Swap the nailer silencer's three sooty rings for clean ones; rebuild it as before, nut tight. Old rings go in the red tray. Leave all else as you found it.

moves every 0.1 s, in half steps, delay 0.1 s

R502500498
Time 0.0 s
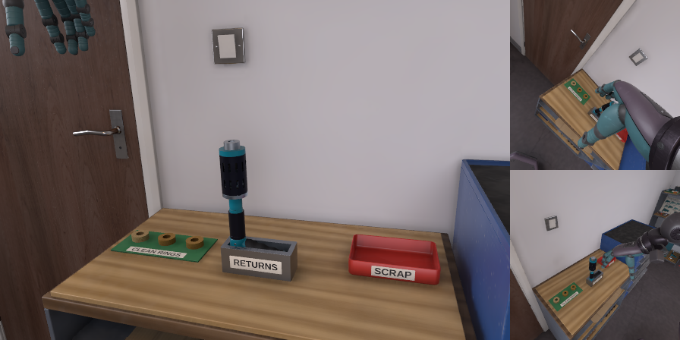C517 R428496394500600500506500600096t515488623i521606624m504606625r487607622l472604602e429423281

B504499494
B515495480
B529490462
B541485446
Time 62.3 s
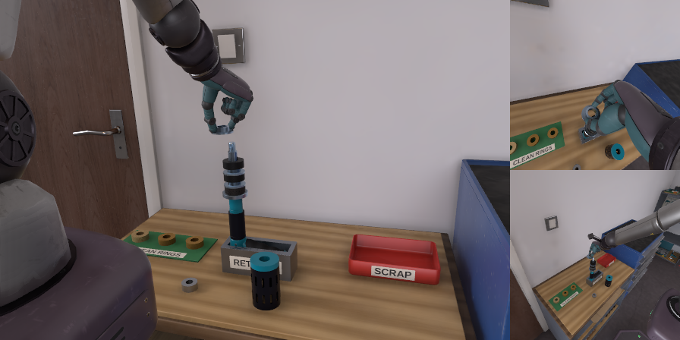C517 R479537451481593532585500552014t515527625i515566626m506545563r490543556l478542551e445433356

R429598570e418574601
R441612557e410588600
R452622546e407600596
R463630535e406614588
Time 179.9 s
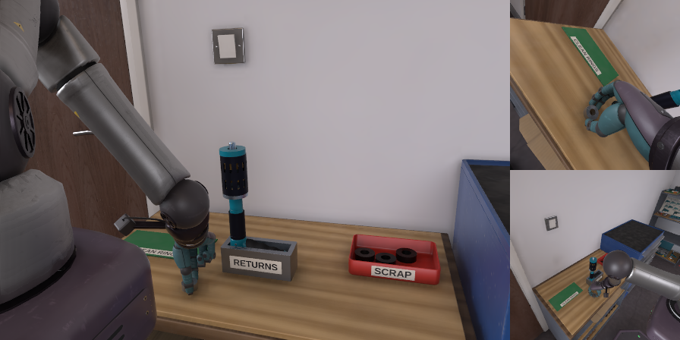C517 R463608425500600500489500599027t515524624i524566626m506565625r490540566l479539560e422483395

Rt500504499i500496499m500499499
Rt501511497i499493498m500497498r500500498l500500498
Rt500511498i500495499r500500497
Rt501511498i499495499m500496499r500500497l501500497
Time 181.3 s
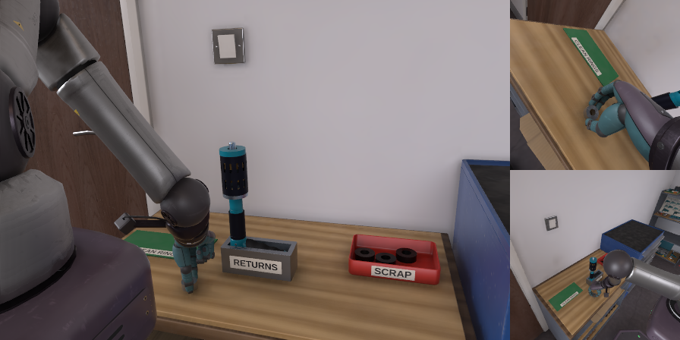C517 R463606425500600500484500599025t515525624i524565625m506564625r490541557l478541552e423480394

R506382501500438500500r500502499
R508368501500432500500t501515496i498492498m500494498
R512364503500428500500
R516364505500426500500
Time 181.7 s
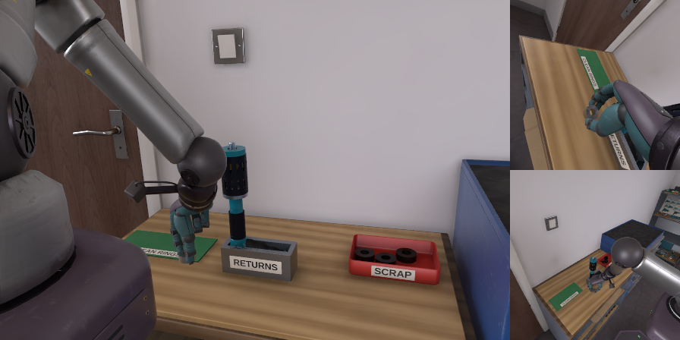C517 R463590426500600501456500590024t516525624i524565625m506564625r490543556l478542551e427469390

R519364508498426500500e525442464
R523366512498426500500e523454472
R527366515498426500500e526466478
R534368519498428500500e533476487
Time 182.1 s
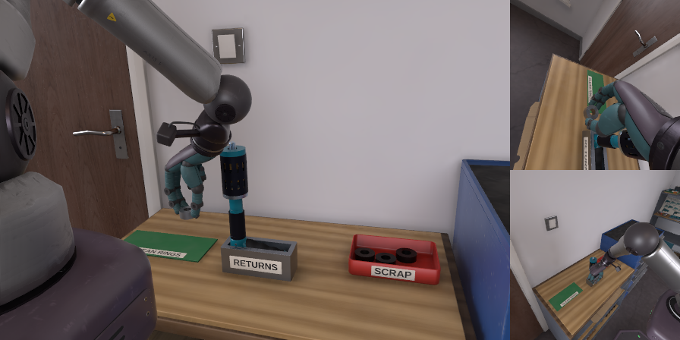C517 R465568428501600501423500564024t516526624i524566626m506564625r490543556l478542551e431457383

R542372524498428500500e540488498
R549376533498428500500e549502509
R559386540498426502500e562518522
R570400549498428502500e586530530
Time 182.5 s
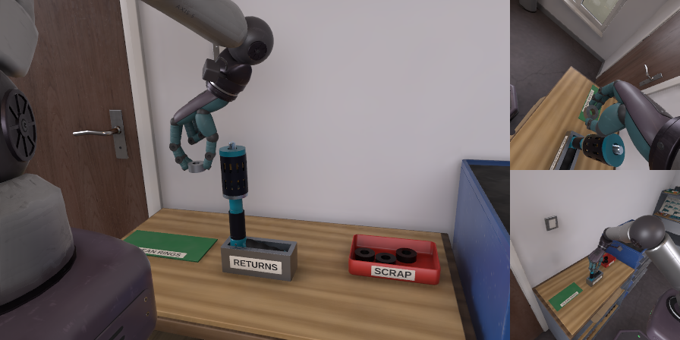C517 R472545433501600500403501523024t516526624i524566626m506564625r490543556l478542551e439455382

R576426551500432502500e602538531
R570460549500442500500e604544528
R555494537500454500500e588544522
R532520521500466500500e563536516
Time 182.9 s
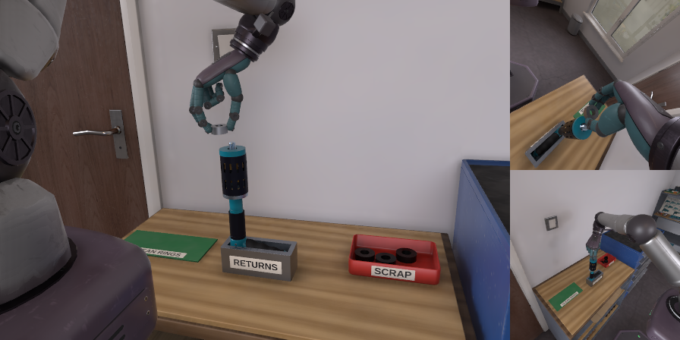C517 R484533441500600500401500486024t516526624i524566626m506564625r490543556l478542551e455461387

R513528507502476500500e539522510
R504522500502486500500e520512504
hold
hold
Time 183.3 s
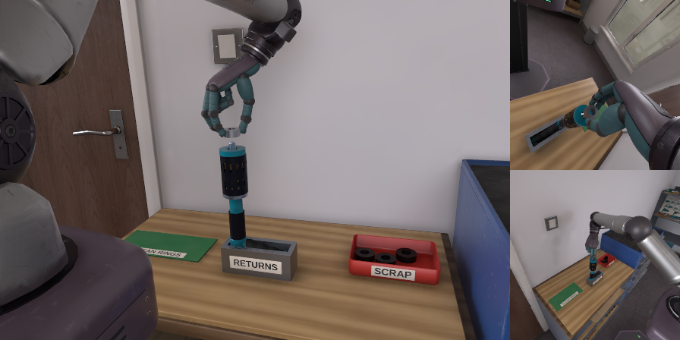C517 R487537443500600500404500472024t516526624i524566626m506564625r490543556l478542551e459464388

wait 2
R498500498
R498502498e508500499
R498506498e512498497
R500508498e514498497
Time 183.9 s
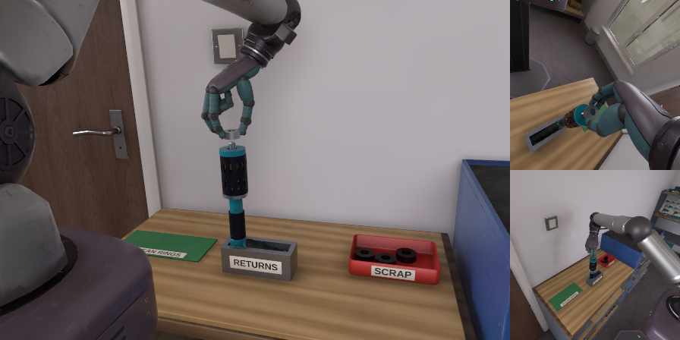C517 R486538443500600500404500472024t516526624i524566626m506564625r490543556l478542551e460463388

R500508498e512500499
R500508498
R500510498
R500510498
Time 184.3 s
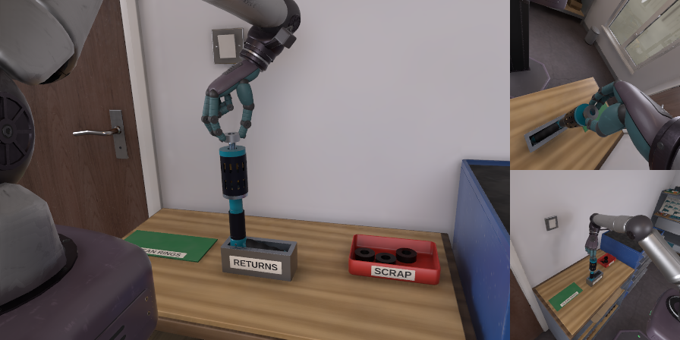C517 R486539443500600500404500472024t516526624i524566626m506564625r490543556l478542551e461463387

R500510496
R500510496
R500508496
R500506498
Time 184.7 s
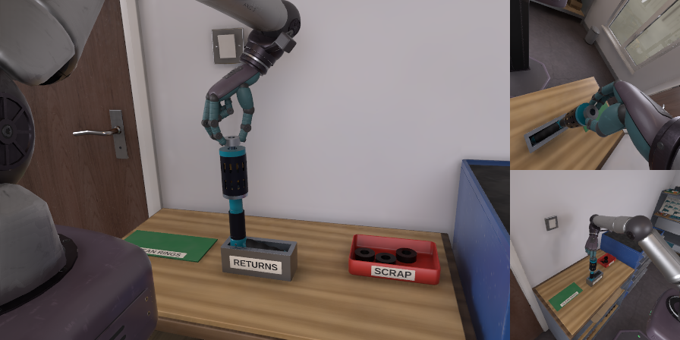C517 R486541443500600500404500472024t516526624i524566626m506564625r490543556l478542551e462464388

hold
R500504498
hold
R500498498
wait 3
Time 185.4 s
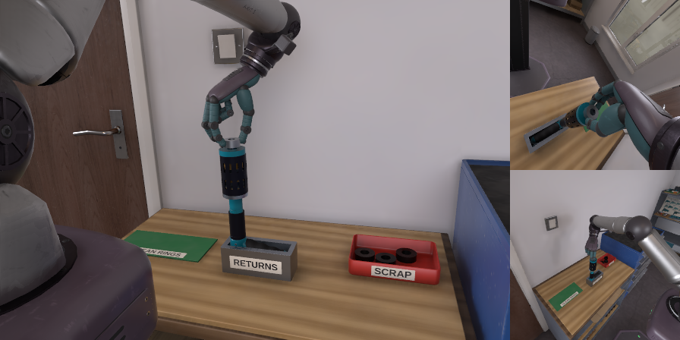C517 R486542443500600500404500472024t516526624i524566626m506564625r490543556l478542551e462464388

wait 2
R500500498500526500500
R500500498500558500500
R502498496500596500500e483446466
R502498496502622500500
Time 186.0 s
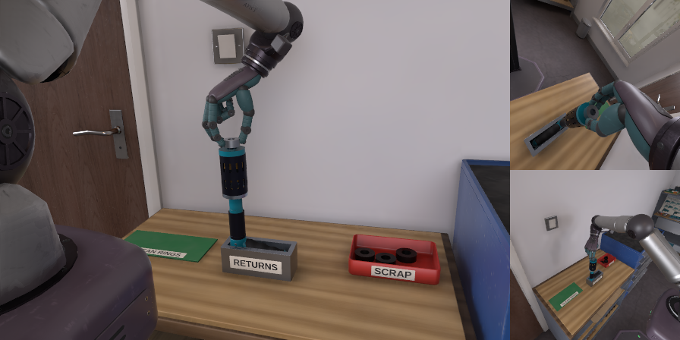C517 R486542444500600500401500490024t515526624i524566626m507564625r490543556l478542551e462462387

R502498496502636500500
R502500496502642500500e439426442
R502500496500644500500
R502500496500646500500
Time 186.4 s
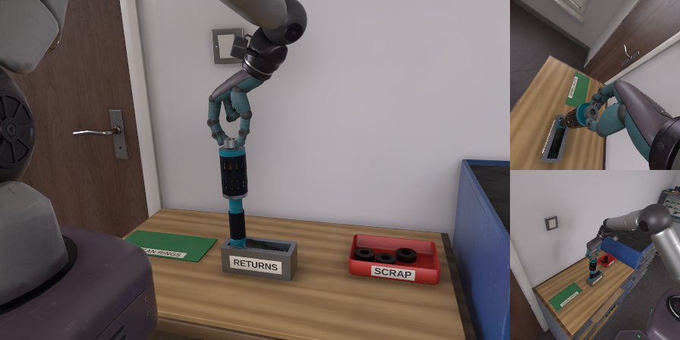C517 R487542444500600500420500561025t515526624i524566625m507564625r490543556l478542551e455450378

R502500496500646500500e409448441
R503500494500644500500
R503500494500636498500e391482462
R500502496500628498500e375510480
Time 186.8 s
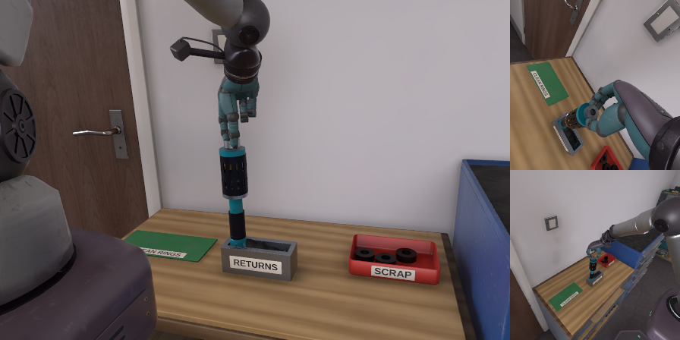C517 R487542443499600499490501600024t514526624i524565625m507564625r490543556l478542551e442441369

R500502498500618498500e349548506
R500500498500610498500
R500500500500602498500e322626540
R498498500500602498500
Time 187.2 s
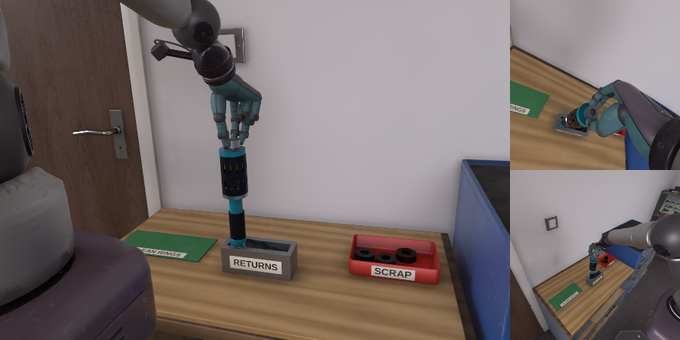C517 R487542443498600500555501584024t515526624i524565625m507564625r490543556l478542551e420445368

R498498500500604498500
R498498500498610498500e391692546
R498498498498622498500
R498498498496634498500
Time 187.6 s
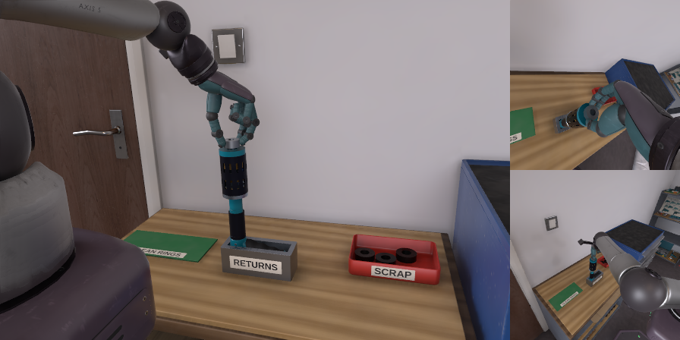C517 R487542443498600501592501539025t514526624i524566626m507564625r490543556l478542551e396471375

R498500496498642498500e530634569
R500500496496646498500
R500500496498646500500t503515496i499491497m499493497
R500500496496648502500
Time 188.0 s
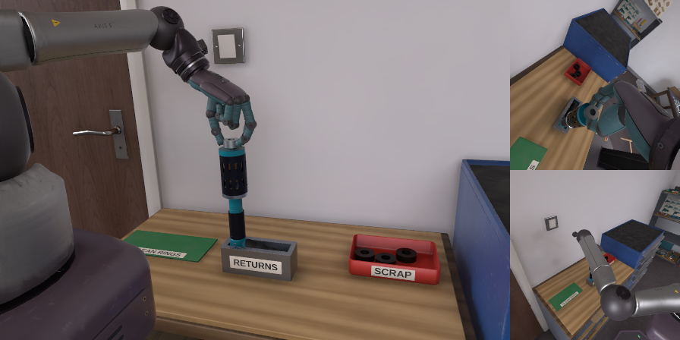C517 R487542443500600502588501453024t515526624i524565625m506564625r490543556l478542551e401496388

R501500494498648502500e648482568
R501500494496642502500e658452553
R501498494498622502500e648426532
R500498496498596502500e636410510
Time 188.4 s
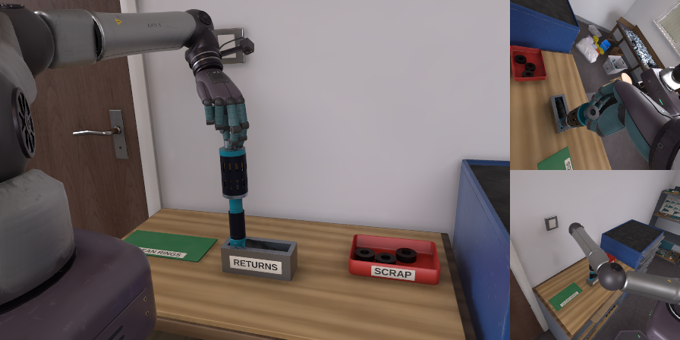C517 R487543443501600501535501406024t515525624i524565625m506564624r490543556l478542551e418494396

R500498498500568502500t502509498i499496499m500497499e613418498
R500496498500540502500t500501500i500499500m500499500
Rt500498500i500502500m500502500
Rt501497500i500504500m500504500
